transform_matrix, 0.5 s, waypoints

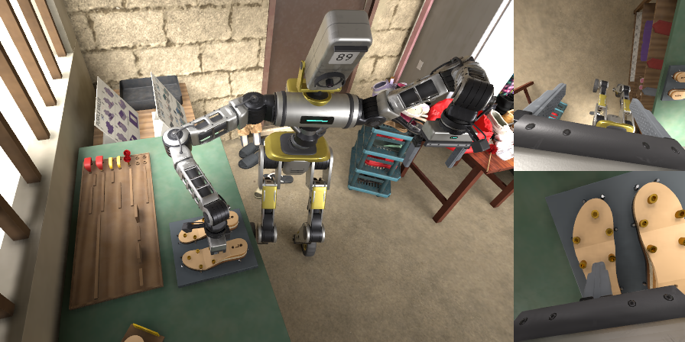R 461 -350 850, 1 -6 -100, -97 -25 0, 0. L 412 231 1230, 0 0 -100, 0 -100 0, 110. Base. Camera 983 -289 1787, -69 7 -72, 4 100 6
right matrix: 0.250 -0.968 0.013 0.461 -0.966 -0.250 -0.064 -0.350 0.065 0.003 -0.998 0.850; gripper: 0.000
left matrix: 1.000 -0.001 0.000 0.412 -0.001 -1.000 -0.001 0.231 0.000 0.001 -1.000 1.230; gripper: 0.110
base: 0.000 0.000 0.000

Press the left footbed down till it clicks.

right matrix: 0.252 -0.968 -0.004 0.458 -0.965 -0.251 -0.076 -0.355 0.072 0.023 -0.997 0.821
left matrix: 1.000 0.000 0.000 0.412 0.000 -1.000 -0.001 0.231 0.000 0.001 -1.000 1.230
